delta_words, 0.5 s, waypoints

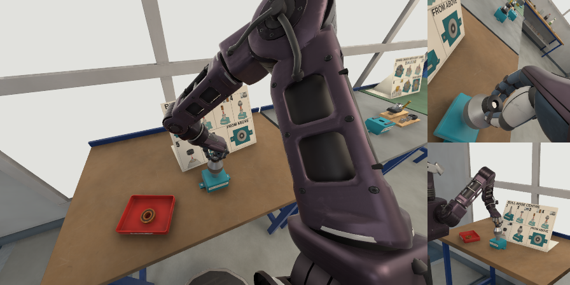R 5 368 332, 0 100 0, 98 0 21, 24, tips 14 20 104, 20 57 106, 5 56 105, -9 36 47, -18 35 42. Base. Camera 526, 0 67 74, 100 0 0

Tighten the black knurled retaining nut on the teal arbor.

R up 1 away 1 ccw 27 open 7t500495500i500504500m500504500r500500500l500500500 B500500500
